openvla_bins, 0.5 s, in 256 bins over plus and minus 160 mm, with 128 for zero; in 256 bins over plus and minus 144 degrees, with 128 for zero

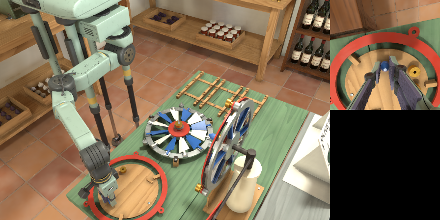R -190 311 953, 5 73 69, -67 -48 56, 17. Base. Camera 907, -5 -72 -69

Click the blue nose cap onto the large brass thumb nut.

178 31 125 128 127 127 19 128 128 128
